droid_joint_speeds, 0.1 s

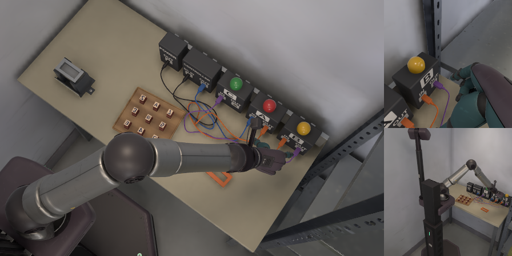R joints 39 51 -1 87 13 -3 35, 596 -396 155, 49 15 -86, 24 -97 -4, 71, tips 15 -12 123, 15 105 124, 7 44 74, -10 40 66, -22 39 60. Torso joints 804. Camera 183 -386 1461, 24 16 -96, 58 -81 0

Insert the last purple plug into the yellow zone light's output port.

[1.00, -0.06, 1.18, -0.08, -0.13, 1.21, -0.52, 0.26, 0.000, 0.000, 0.000, 0.000, 0.000, 0.000, 0.000, 0.000, 0.000, 0.000, 0.000, 0.000, 0.000, 0.000, 0.000, 0.001]
